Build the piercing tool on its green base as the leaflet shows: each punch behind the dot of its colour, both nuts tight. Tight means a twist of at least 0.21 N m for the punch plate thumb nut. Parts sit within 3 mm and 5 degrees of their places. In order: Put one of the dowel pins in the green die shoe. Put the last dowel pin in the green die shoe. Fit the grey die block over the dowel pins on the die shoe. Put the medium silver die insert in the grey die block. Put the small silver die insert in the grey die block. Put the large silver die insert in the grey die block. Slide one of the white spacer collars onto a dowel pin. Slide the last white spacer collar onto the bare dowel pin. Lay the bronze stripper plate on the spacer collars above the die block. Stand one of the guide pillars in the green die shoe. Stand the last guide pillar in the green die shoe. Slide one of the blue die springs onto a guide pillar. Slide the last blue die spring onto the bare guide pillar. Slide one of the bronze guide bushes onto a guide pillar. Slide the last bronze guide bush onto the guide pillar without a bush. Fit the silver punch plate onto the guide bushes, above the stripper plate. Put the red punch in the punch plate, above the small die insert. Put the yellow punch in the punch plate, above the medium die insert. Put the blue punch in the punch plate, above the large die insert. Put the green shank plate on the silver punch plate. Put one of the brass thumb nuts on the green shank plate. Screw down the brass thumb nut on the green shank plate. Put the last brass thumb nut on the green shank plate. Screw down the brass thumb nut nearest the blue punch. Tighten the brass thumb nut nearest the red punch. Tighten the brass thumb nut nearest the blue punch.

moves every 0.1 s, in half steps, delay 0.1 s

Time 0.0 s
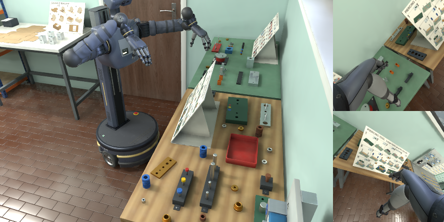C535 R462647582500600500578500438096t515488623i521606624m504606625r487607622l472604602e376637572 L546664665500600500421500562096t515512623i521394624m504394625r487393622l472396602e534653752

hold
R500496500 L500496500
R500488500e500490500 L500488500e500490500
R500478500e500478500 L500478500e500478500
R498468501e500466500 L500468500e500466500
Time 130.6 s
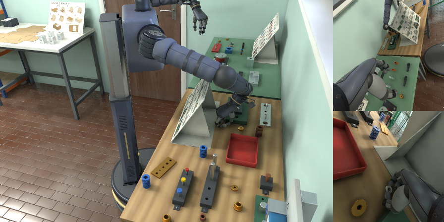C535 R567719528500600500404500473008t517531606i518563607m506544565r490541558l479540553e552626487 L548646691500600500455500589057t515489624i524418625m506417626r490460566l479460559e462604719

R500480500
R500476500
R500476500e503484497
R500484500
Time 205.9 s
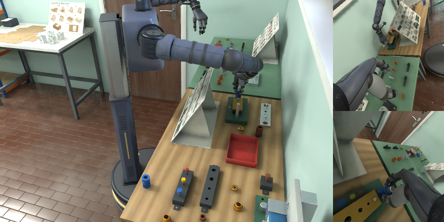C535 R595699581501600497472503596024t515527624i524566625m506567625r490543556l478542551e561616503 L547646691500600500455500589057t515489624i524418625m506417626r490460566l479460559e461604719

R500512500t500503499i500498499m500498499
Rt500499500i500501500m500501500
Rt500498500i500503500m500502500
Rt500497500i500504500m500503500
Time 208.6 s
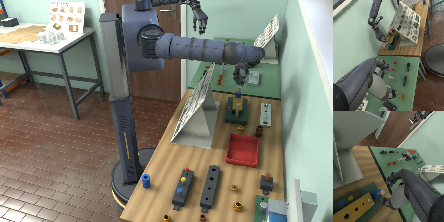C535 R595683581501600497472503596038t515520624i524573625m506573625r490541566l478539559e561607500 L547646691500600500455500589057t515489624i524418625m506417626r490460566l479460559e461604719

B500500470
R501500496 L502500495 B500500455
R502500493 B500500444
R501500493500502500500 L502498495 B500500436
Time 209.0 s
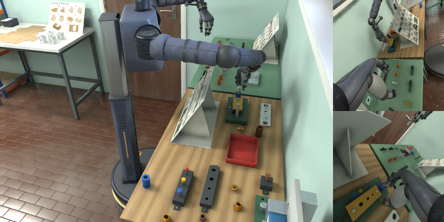C535 R594683567501600497482503598038t515520624i524573625m506573625r490541566l478539559e554607492 L559646681500600500464501593057t515489624i524418625m506417626r490460566l479460559e473604718

B500500431
B500500430
B500500433
B500500440
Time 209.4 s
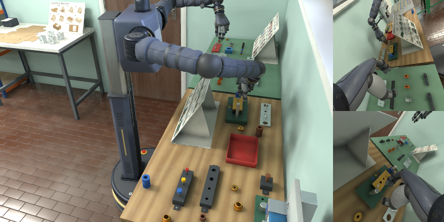C535 R589683538500600497504503600038t515520624i524573625m506573625r490541566l478539559e534607474 L578646657500600500484500599057t515489624i524418625m506417626r490460566l479460559e502604712

B500500450
R500500503 B500500463
B500500478
L498500504
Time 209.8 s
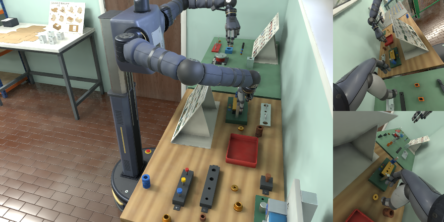C535 R582684520500600497517503598038t515520624i524573625m506573625r490541566l478539559e517607463 L588646639500600500498500600057t515489624i524418625m506417626r490460566l479460559e522604703

R500498506 L499500507
L499500504
R500500500
hold
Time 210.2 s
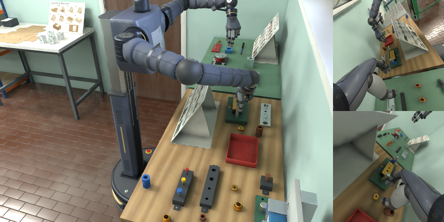C535 R582683520500600497518503598038t515520624i524573625m506573625r490541566l478539559e515607462 L588646640500600500499500600057t515489624i524418625m506417626r490460566l479460559e523604702

hold
hold
hold
R496500479500506500500t500497500i500504501m500504500
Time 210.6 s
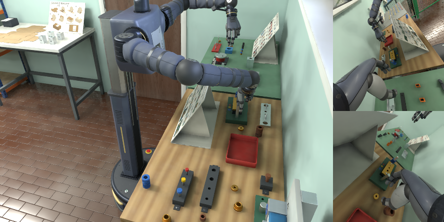C535 R582683520500600497518503598038t515520624i524573625m506573625r490541566l478539559e516607462 L588646639500600500499500600057t515489624i524418625m506417626r490460566l479460559e523604702

R492502455500512500500
R487502429500518500500
R483502411500522500500e454494458
R480504402501524499500e447492457
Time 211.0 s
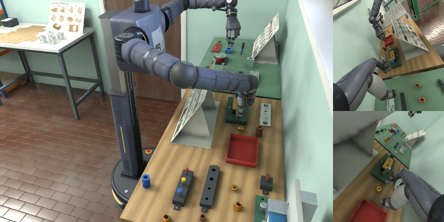C535 R580684508499600497528503596044t515517624i524576626m506577625r490541566l478539559e510607457 L588646640500600500499500600057t515489624i524418625m506417626r490460566l479460559e523604702

R477504399501526499500
R470504401501528501500
R467504401500530500500
R464504403500530500500e432492465
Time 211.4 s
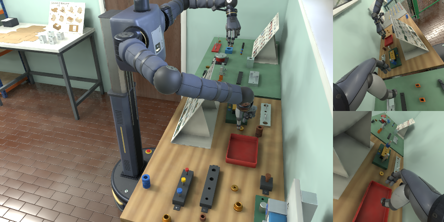C535 R574685486499600498547502588045t515517624i524576626m506577625r490541566l478539559e497607448 L588646640500600500499500600057t515489624i524418625m506417626r490460566l479460559e523604702

R459504406500530500500e435492471
R453502409500532500500e427492471
R447504412500532500500
R440506416500534500500
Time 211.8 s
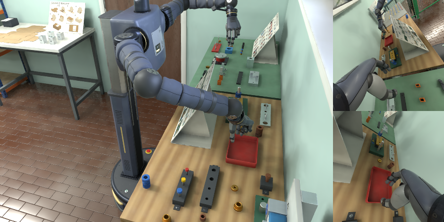C535 R565685465499600498567502574045t515517624i524576626m506577625r490541566l478539559e481605441 L588646640500600500499500600057t515489624i524418625m506417626r490460566l479460559e523604702

R433506420500534500500
R426504427500534500500
R420504435500534500500
R416504443500536500500
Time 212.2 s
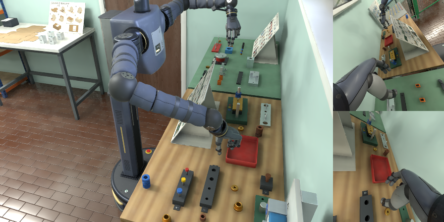C535 R549687448499600499584502554045t515517624i524576626m506577625r490541566l478539559e462606437 L588646639500600500499500600057t515489624i524418625m506417626r490460566l479460559e523605702

R410504448500536500500
R406506458500534500500
R404506465500532500500
R400504472500532500500
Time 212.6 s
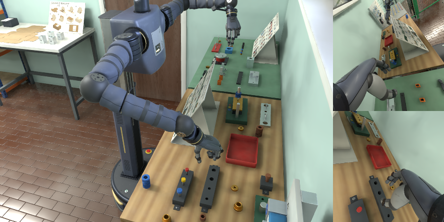C535 R529688438499600499595501530045t515517624i524576626m506577625r490541566l478539559e439607438 L588646639500600500499500600057t515489624i524418625m506417626r490460566l479460559e523605702

R398504479500532500500e393512543
R398504485500530500500e399514548
R398504490500528500500e402512557
R395506496501528501500
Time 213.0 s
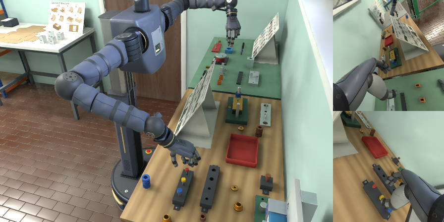C535 R507689433500600499600500506045t515517624i524576626m506577625r490541566l478539559e415609447 L588646639500600500499500600057t515489624i524418625m506417626r490460566l479460559e523604702

R395504499500528500500
R397504503500528500500
R400508506500526500500e427494577
R416526506500520500500e450502560
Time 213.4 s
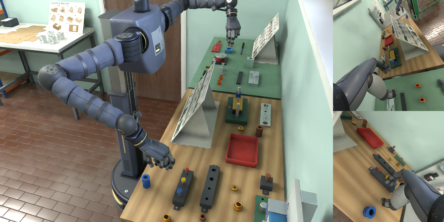C535 R484690434500600499599500485045t515517624i524576626m506577625r490541566l478539559e396609462 L588646639500600500499500600057t515489624i524418625m506417626r490460566l479460559e523604702

R435544505501516501500e473508538
R463546502501510501500e491510514
R487538498e503510497
R499522499500500500500e504504493
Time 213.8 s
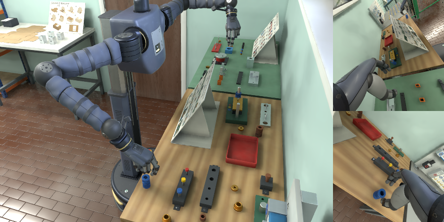C535 R472698435500600500597500475045t515517624i524576626m506577625r490541566l478539559e388610472 L588646640500600500499500600057t515489624i524418625m506417626r490460566l479460559e523604702

R500508500
hold
hold
hold
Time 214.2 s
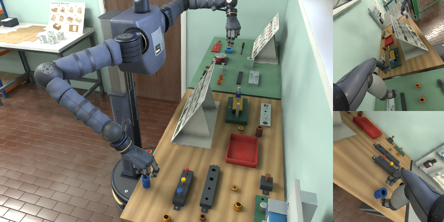C535 R472700434500600500597500475045t515517624i524576626m506577625r490541566l478539559e389611471 L588646640500600500499500600057t515489624i524418625m506417626r490460566l479460559e523605702

hold
R500518500
R499536499
R500538497
R501530499
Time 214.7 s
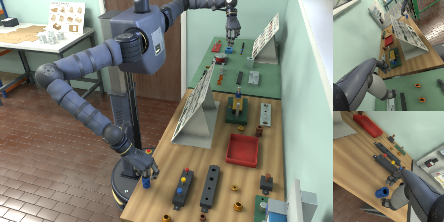C535 R471704434500600500597500475045t515517624i524576626m506577625r490541566l478539559e390612469 L588646640500600500499500600057t515489624i524418625m506417626r490460566l479460559e523605702

R500516500
R500504500
hold
Rt500505500i500494500m500496500
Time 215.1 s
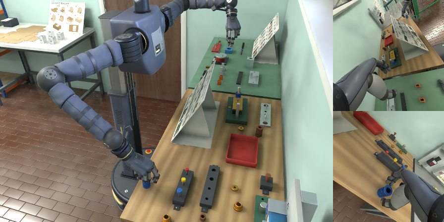C535 R472708434500600500597500475045t515517624i524576626m506577625r490541566l478539559e391613468 L588646639500600500499500600057t515489624i524418625m506417626r490460566l479460559e523605702

Rt500506500m500495500
Rt500506500i500493499m500495500
Rt500505500i500493500m500495500
Rt500504500i500494500m500495500
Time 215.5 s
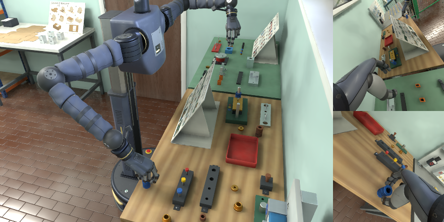C535 R472708434500600500597500475034t515522624i524570626m506573625r490541566l478539559e391613468 L588646639500600500499500600057t515489624i524418625m506417626r490460566l479460559e523605702

Rt500504500i500495500m500495500
Rt500499500i499498500m500495500
Rm500495500
Rt500502500i499497500m501500500
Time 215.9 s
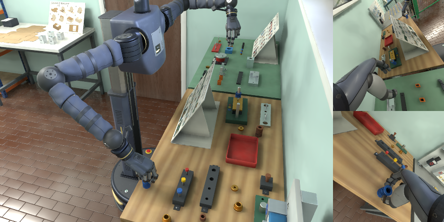C535 R472708434500600500597500475027t515525625i524566626m506567625r490541566l478539559e391613468 L588646640500600500499500600057t515489624i524418625m506417626r490460566l479460559e523605702

Rt501509498i500496499m500499499r500500499
Rt501514497i500494498m500498498r500500497l501500497
Rm500496498
Ri499493498m500495499r500500497
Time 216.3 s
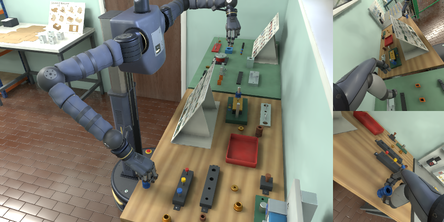C535 R472708434500600500597500475025t515525624i524565626m506566625r490541565l478539559e391613468 L588646639500600500499500600057t515489624i524418625m506417626r490460566l479460559e523605702

Rm500495499r500500497l501501498
Rt501512497l501501498
Rr500500497l500500498
Ri499493498r500500497l500500498
